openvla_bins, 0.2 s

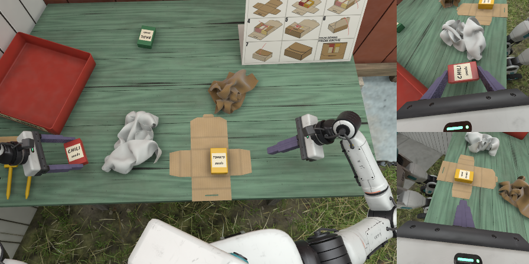R 238 60 1098, -61 30 73, -4 -94 35, 0. L -409 70 1122, 60 5 80, 37 87 -33, 88. Base. Camera 1144, 0 -35 -94

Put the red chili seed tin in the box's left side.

128 128 128 128 128 128 0 142 119 104 128 131 133 157 128 128 128
